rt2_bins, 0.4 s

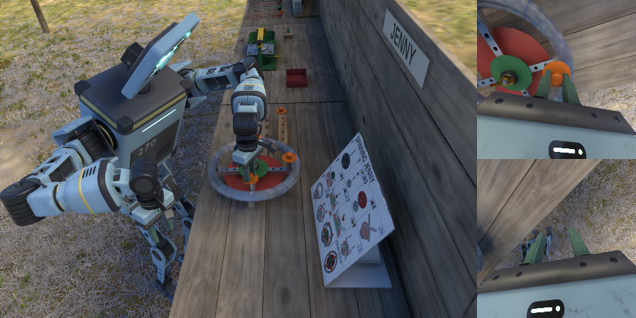R 476 -329 1046, 0 -1 -100, 0 -100 1, 46. L 543 19 1024, 0 -1 -100, 2 -100 1, 22. Base. Camera 1085 -701 1811, -49 61 -62, 81 58 -8

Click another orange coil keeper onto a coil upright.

0 128 128 128 128 128 128 148 128 128 112 128 128 128 254 128 128 128
